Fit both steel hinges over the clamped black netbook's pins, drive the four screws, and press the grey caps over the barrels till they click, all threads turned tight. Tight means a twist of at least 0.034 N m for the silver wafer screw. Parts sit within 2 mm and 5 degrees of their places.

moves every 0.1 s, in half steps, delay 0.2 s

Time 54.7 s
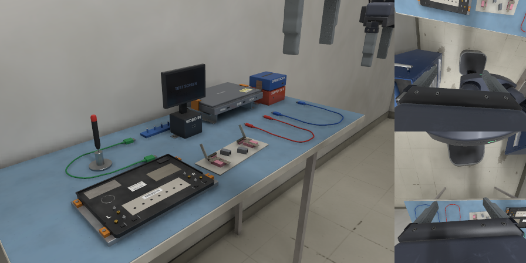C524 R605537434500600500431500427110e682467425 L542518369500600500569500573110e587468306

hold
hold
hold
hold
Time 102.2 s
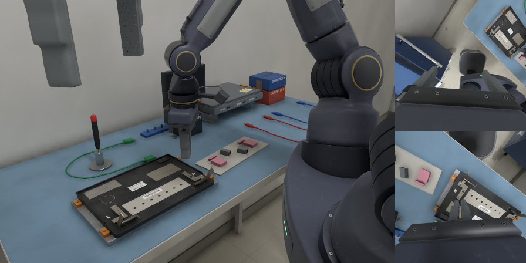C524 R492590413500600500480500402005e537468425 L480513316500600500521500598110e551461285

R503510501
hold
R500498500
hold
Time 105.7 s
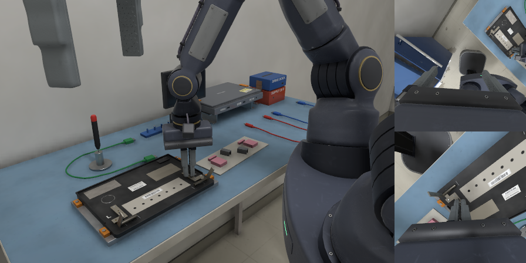C524 R493600413500600500401500486004e529472409 L480513316500600500521500598110e551461285

hold
R503502501500498500510
R503502501500498500509
hold
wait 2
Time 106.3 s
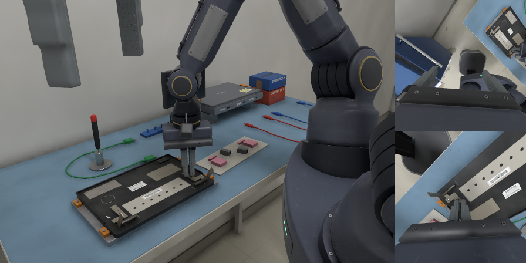C524 R493600413501600500401501487005e529472408 L480513316500600500521500598110e551461285

hold
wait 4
R500488500
R500474500500500500503
R503450501
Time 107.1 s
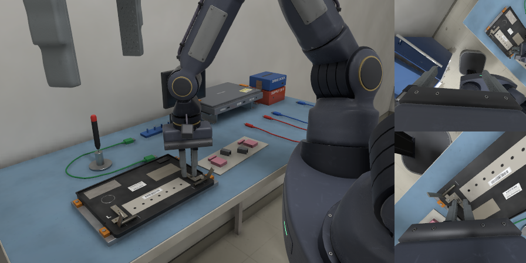C524 R493601413501600500401501486013e529473408 L480513316500600500521500598110e551461285

R501432502500498500500
R495436507500488500500
R486456515500474500500
R468478532500448500500
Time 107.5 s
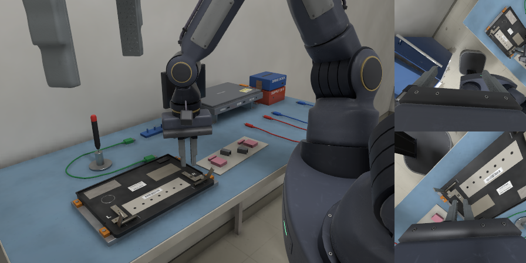C524 R493591413501600500401501486013e536468409 L480513316500600500521500598110e551461285

R453492547500426500500
R445498557500410500500
R441500559500404500500
R441500557500404500500
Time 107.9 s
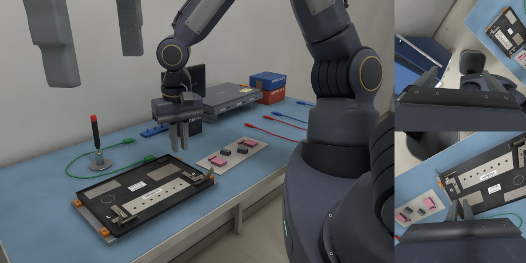C524 R486585419500600500412501453016e537467416 L480513316500600500521500598110e551461285

R438498561500400500500
R438498561498398501500
R438500561498400501500
R441500557500402500500
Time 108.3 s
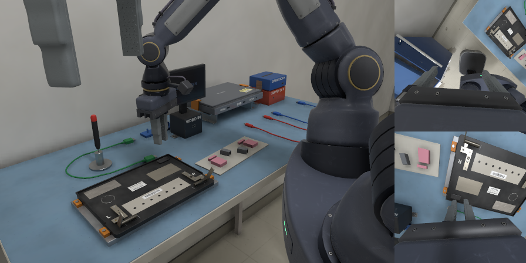C524 R473585431501600500463501407016e530473428 L480513316500600500521500598110e551461285

R439498558501400502500
R439498558501400502500
R440500560501400502500
R440500560500400500500
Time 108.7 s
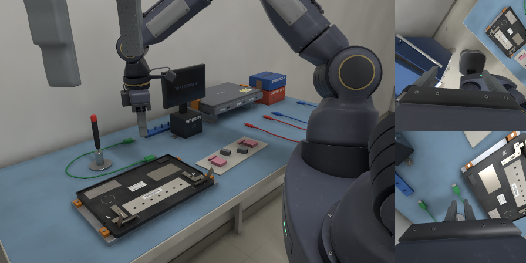C524 R460585443501600500534500406016e524482439 L480513316500600500521500598110e551461285

R441498559500402500500
R445500561500402500500
R453502566501404502500
R476506578499414503500
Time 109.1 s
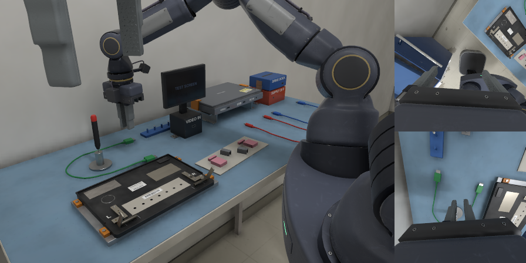C524 R446585456501600500587499451016e518495448 L480513316500600500521500598110e551461285

R506510587501428502500
R540516590501452502500
R562518584500472500500
R579520582500488500500
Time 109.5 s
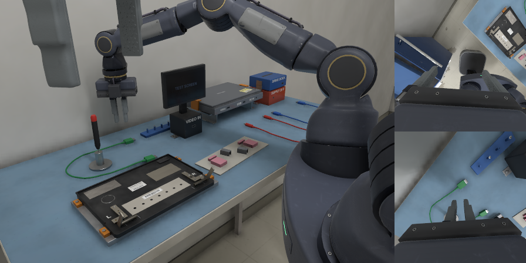C524 R441587472500600500599500511016e515507455 L480513316500600500521500598110e551461285

R582520575
R583518572
R580518572
R569516560
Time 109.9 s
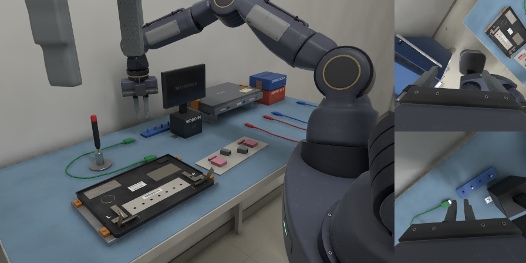C524 R455592489500600500597500524016e524504465 L480513316500600500521500598110e551461285

R557514548
R538508531
R521502516
R507498505
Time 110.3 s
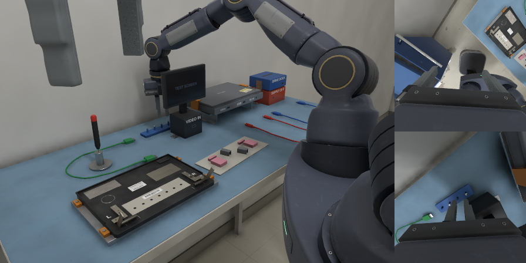C524 R470595503500600500597500523016e533503472 L480513317500600500521500598110e551461285

R503498501
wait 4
R501498497
hold
hold
hold
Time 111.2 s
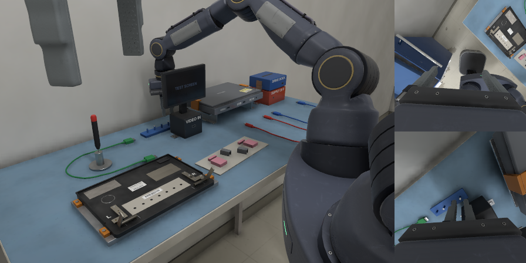C524 R472596505500600500597500523016e535502473 L480513316500600500521500598110e551461285

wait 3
R502504499
R502510499
R502518499
R503520501
R503518501
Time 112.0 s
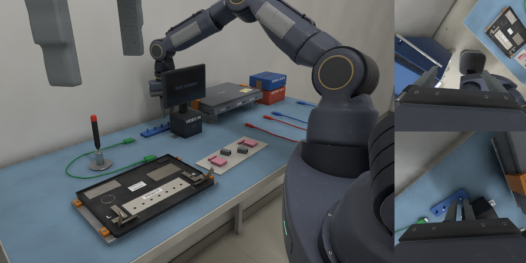C524 R472598505500600500597500523016e535503473 L480513316500600500521500598110e551461285

R503512501
R502508499
hold
hold
